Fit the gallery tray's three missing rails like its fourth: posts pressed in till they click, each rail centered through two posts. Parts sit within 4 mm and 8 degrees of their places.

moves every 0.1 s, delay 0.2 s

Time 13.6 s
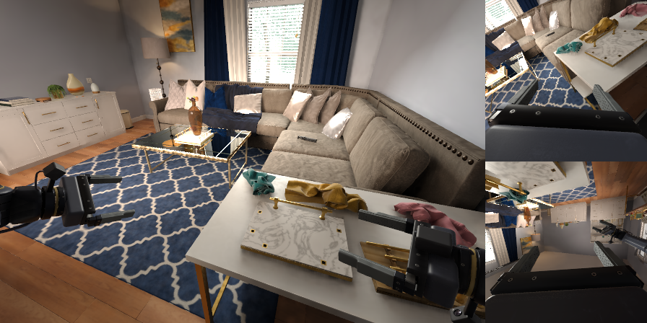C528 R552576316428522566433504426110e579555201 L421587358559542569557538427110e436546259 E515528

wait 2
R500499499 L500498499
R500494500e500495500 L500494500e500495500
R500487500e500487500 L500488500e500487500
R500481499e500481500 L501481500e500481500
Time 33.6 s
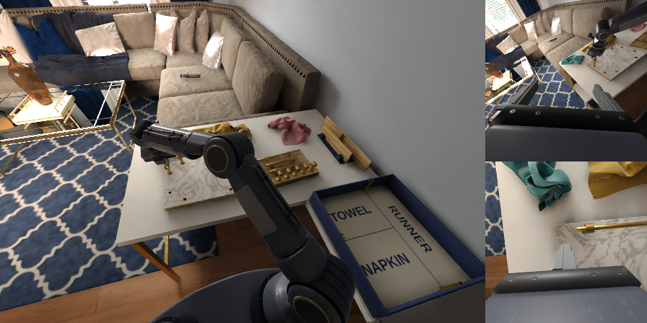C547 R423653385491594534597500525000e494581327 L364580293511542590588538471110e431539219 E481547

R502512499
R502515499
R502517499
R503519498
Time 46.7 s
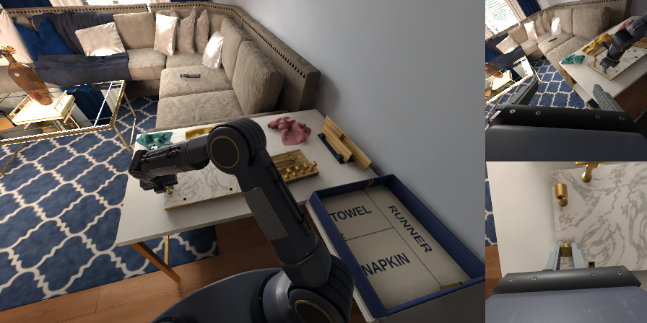C547 R429660358492594532597500525021e499567318 L364581294511542590588538471110e431539219 E481547

hold
R501498499
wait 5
R502498499499500500514
hold
hold
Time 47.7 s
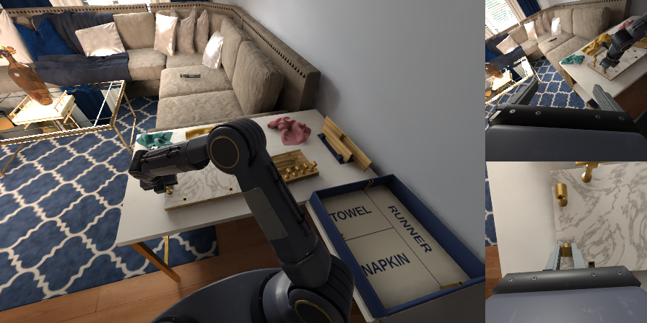C547 R429660358492594532597500525020e499567318 L364581293511542590588538471110e431539219 E481547

hold
hold
hold
hold
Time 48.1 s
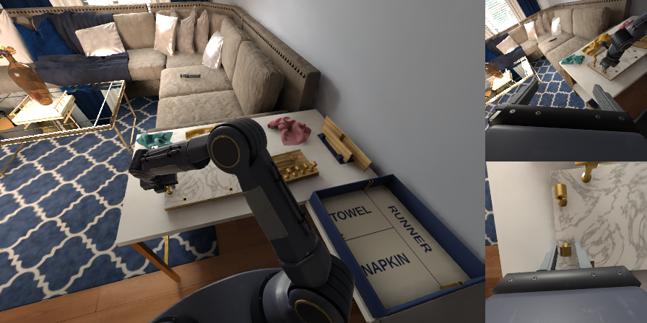C547 R429660358492595531597500525034e500567319 L364581293511542590588538471110e431539219 E481547

hold
R501493499
R502485499
R505472500
R512464502
R529465504
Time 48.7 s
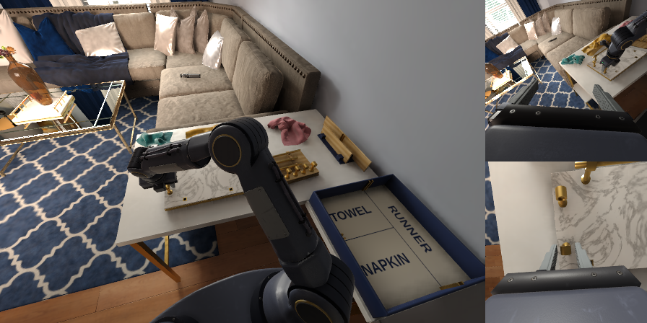C547 R429657358492595531597500525034e501566318 L364581293511542590588538471110e431539219 E481547

R545474507500499500500
R554484509
R556493509500499500500
R558498509
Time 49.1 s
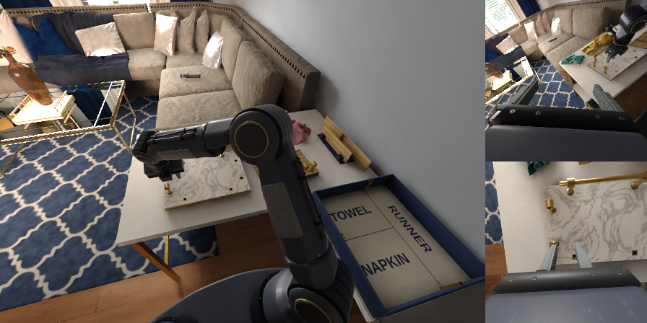C547 R440643360491595531597500526034e513557316 L364581293512542590588538471110e431539219 E481547

R558501508500499500500e543488497
R557503508e541491496
R557503509500499500500
R556503509500499499500
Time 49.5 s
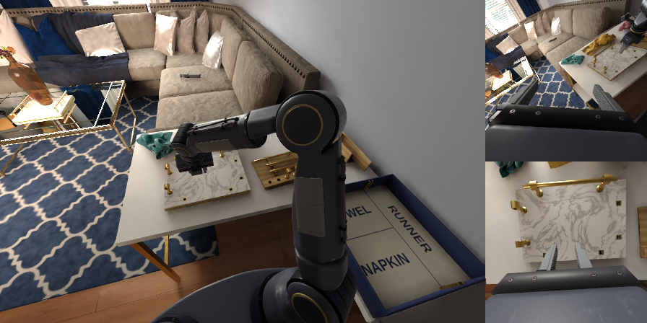C547 R464642364490594531596501528034e532550314 L364581293512542590588538471110e431539219 E481547

R557503509500499499500
R557503508500499500500
R556503508500499500500
R557503509500499500500
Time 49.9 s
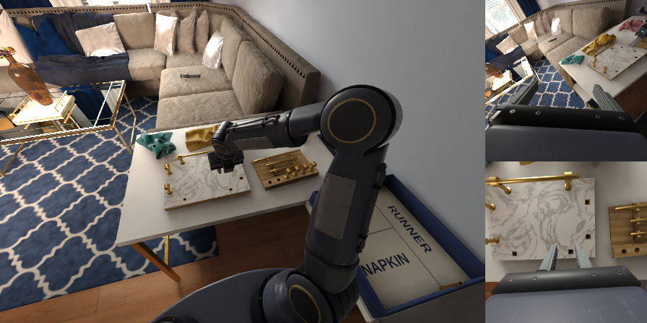C547 R488644368491594531596500529034e548547310 L364581293512542590588538471110e430539219 E481547

R557503509500499500500
R556503508
R556503508500499499500
R558503509
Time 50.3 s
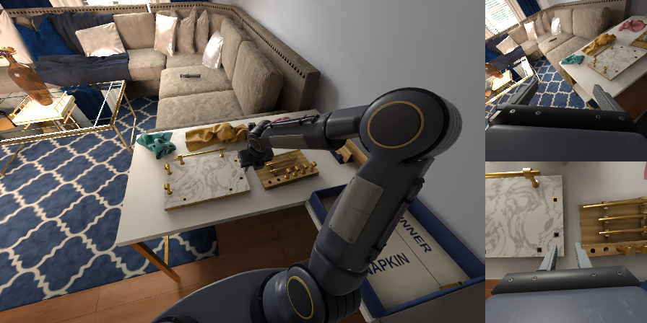C547 R513645372489594531595501531034e560546304 L364581294512542590588538471110e430539219 E481547

R555503509500499500500
R549504507
R542505506501499500500
R527507504
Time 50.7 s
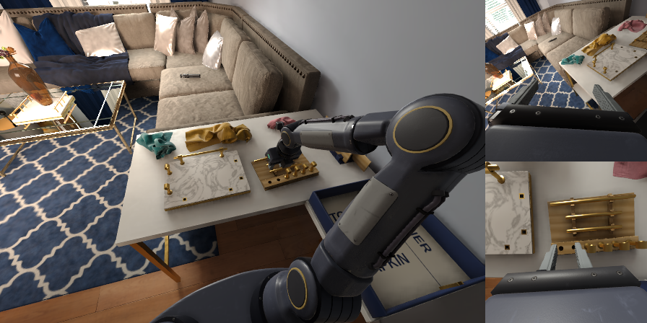C547 R536647375489595531595500532034e567546299 L364581294511542590588538471110e430539219 E481547

R514507502
R504504500
hold
hold
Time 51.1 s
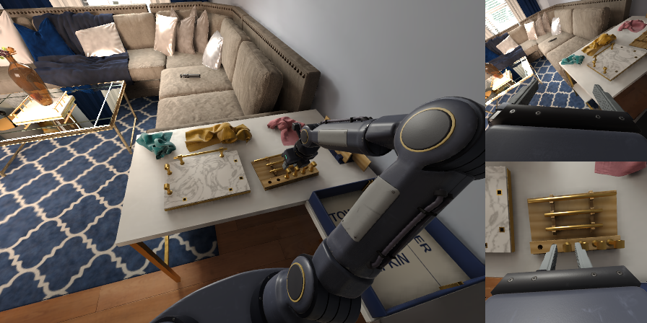C547 R549650377489594531594500533034e570547299 L364581294511542590588538471110e430539219 E481547

hold
hold
hold
R500500499
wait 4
R500499499
hold
hold
R500504499
R500509500
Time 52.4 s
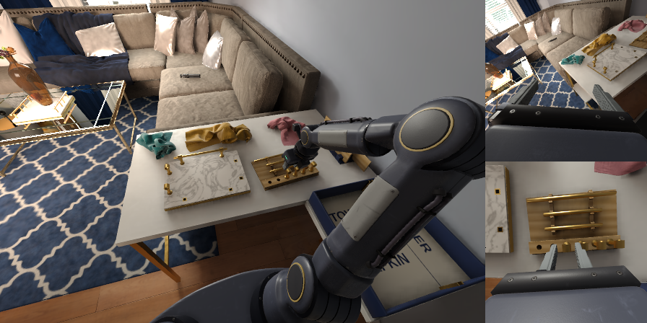C547 R549650377489594531595500533034e570547299 L364581294511542590588538471110e430539219 E481547

R500515500
R500519499
R501517499
R501511499
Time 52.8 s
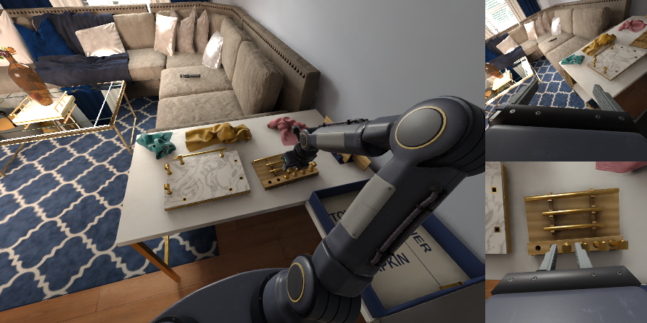C547 R549654378489594531594500533034e570548302 L364581294511542590588538471110e430539219 E481547

R500504499
hold
hold
R501499499500500500466
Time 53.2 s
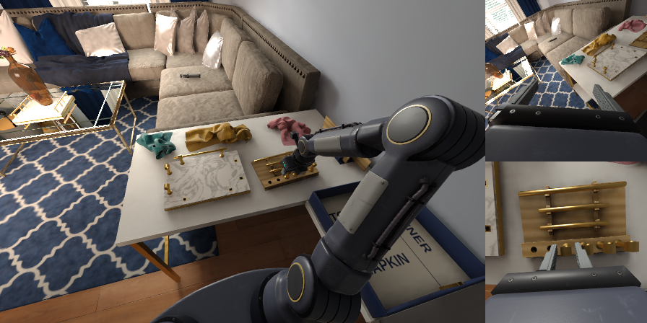C547 R549660377489594531594500533034e570550305 L364581294511542590588538471110e430539219 E481547

hold
hold
hold
hold
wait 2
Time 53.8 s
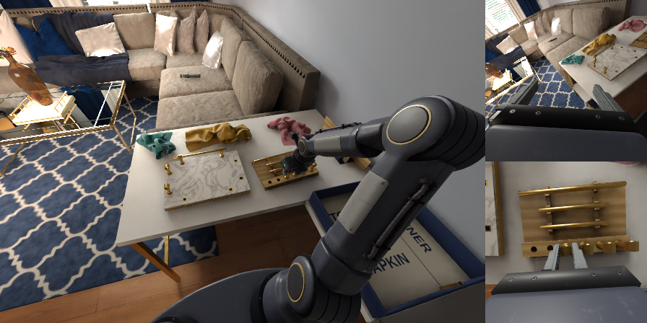C547 R549659377489594531594500533021e570549305 L364581294511542590588538471110e430539219 E481547

hold
R500493500
R498487500
R490482503
R480481508
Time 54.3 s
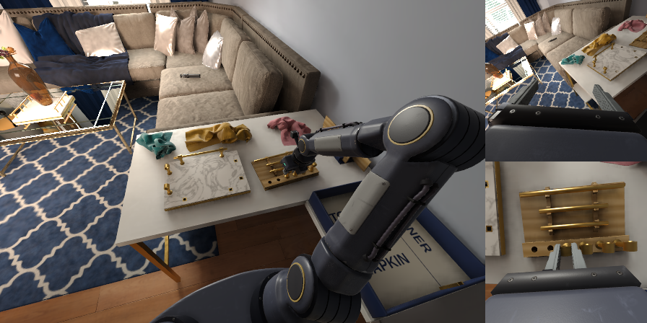C547 R549658377489594531595500533020e570549304 L364581294511542590588538471110e430539219 E481547

R465486515500501500500
R454494520500502500500
R448499522500502500500e479509528
R448500522501502500500e476511529
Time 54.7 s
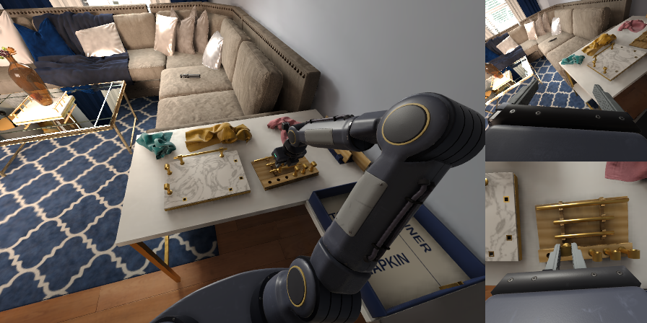C547 R538652382489594531595500532020e567548305 L364581294511542590588538471110e430539219 E481547

R448500522501503500500
R448499522
R448499522500502501500
R452500520500502501500
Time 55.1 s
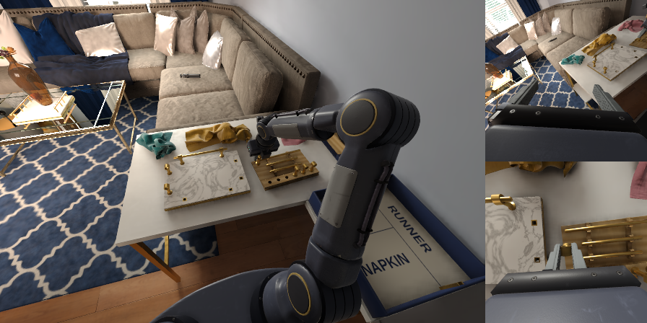C547 R515652392491594532596500528020e557552317 L364581293511542590588538471110e430539219 E481547

R460503516501502500500
R471505512
R485504506
R495503502
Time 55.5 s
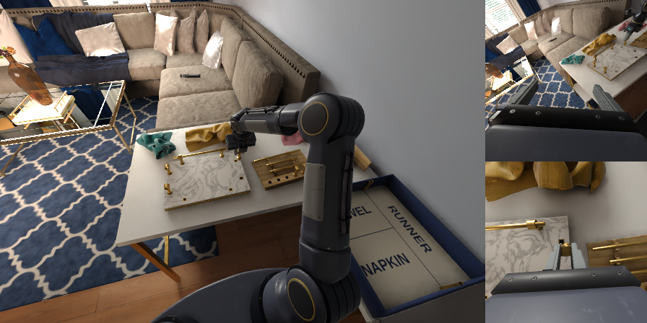C547 R496653400492594532597500525020e543558326 L364581293511542590588538471110e431539219 E481547

hold
hold
hold
hold
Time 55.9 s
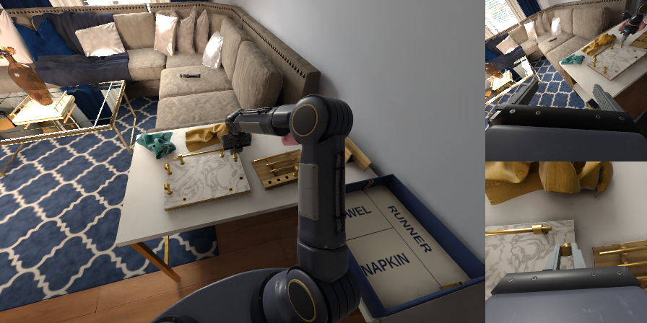C547 R493655402492594532597500525020e540561328 L364581293511542590588538471110e431539219 E481547

hold
R502499499
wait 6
R501500499
R500502499
R500504499
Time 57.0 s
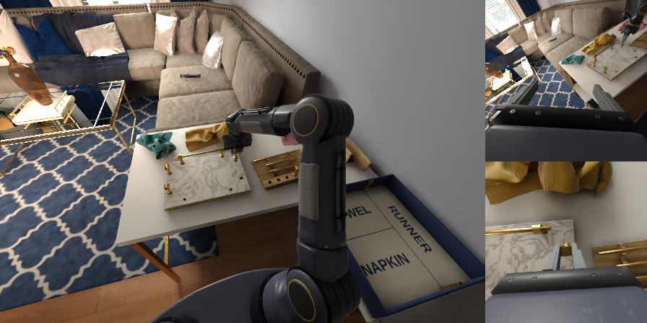C547 R494655401492594532597500525020e540560328 L364581293511542590588538471110e430539219 E481547

R500505499
R501505499
R501505499
R501505499
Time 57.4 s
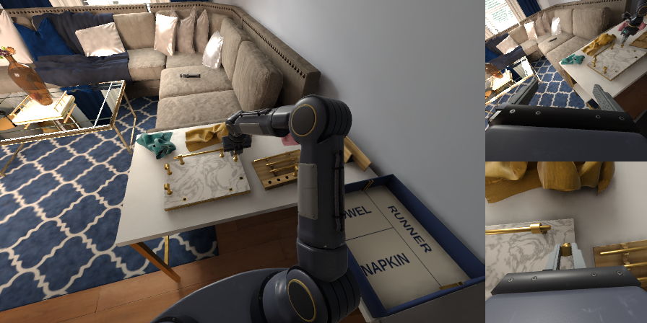C547 R493657401492594532597500526020e539561329 L364581293511542590588538471110e430539219 E481547

R501505500
R501505500
R501504499
R501506499
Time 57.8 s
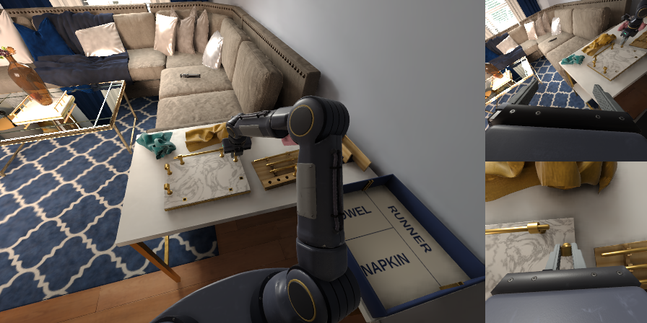C547 R493659401492594532597500525020e539562330 L364581293511542590588538471110e430539219 E481547

R501508499
R501511499499500500500
R501513499
hold
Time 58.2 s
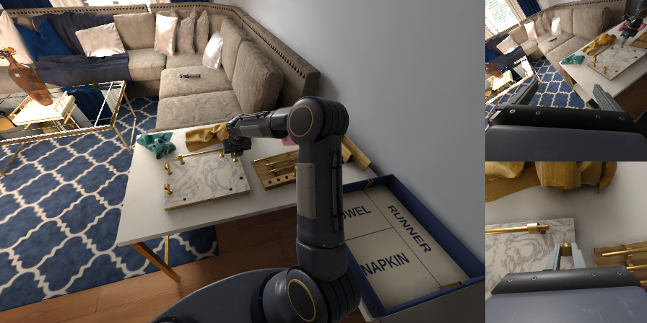C547 R493659402491594533597500525020e539562330 L364581294511542590588538471110e430539219 E481547

R501500500500500500500
R501499499499500500500
hold
hold
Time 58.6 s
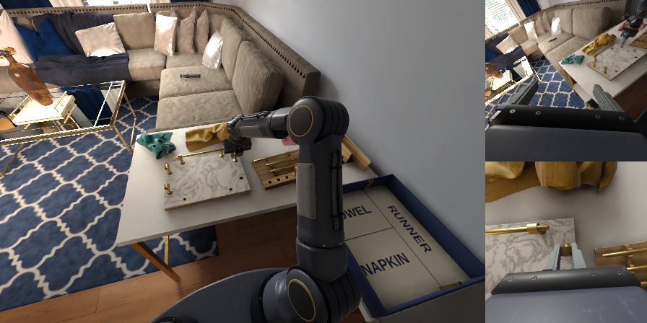C547 R493659402491594533597500525020e539562330 L364581294511542590588538471110e430539219 E481547

hold
hold
R501499498499500499500
hold
hold
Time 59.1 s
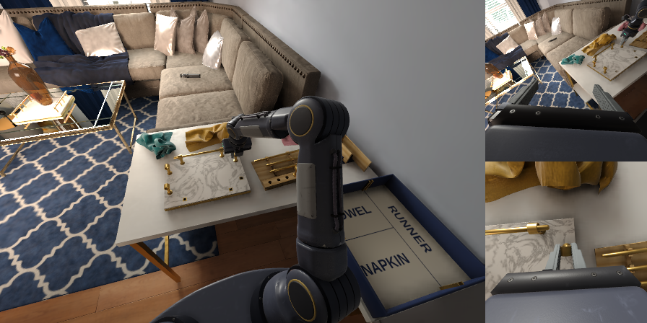C547 R493659402491594533597500525020e539562330 L364581293511542590588538471110e431539219 E481547

hold
hold
R501498498
hold
R501497498
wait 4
R501499499500500500500
hold
hold
hold
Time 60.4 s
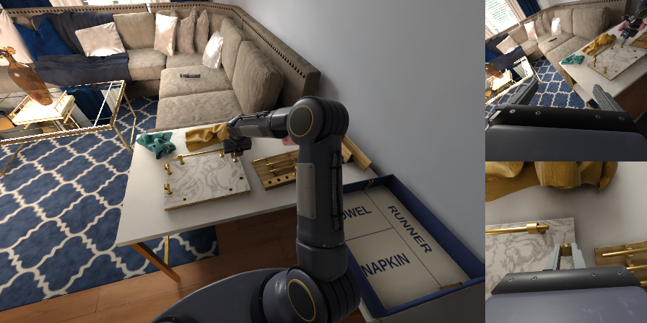C547 R493660401492594532597500525020e539562330 L364581293511542590588538471110e431539219 E481547

hold
hold
hold
hold
R501499499500500500514
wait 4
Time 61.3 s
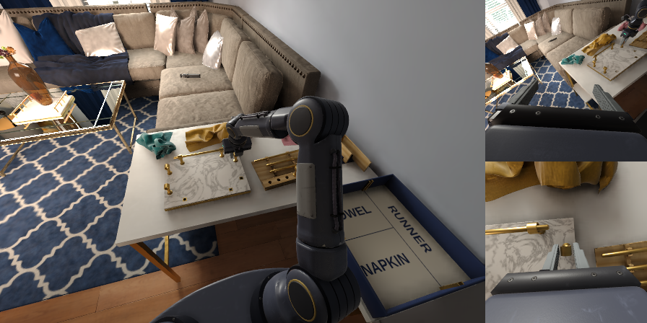C547 R494660401492594532597500525034e539562330 L364581293511542590588538471110e431539219 E481547

hold
R500500500
hold
R501495499
R501487498
R504478497
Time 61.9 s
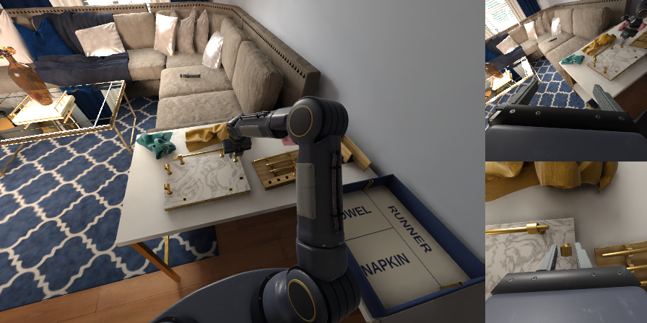C547 R493660402492594532597500525034e539562330 L364581293511542590588538471110e430539219 E481547

R510472496
R524474492500499500500
R541483487499498500500
R552492484499498500500
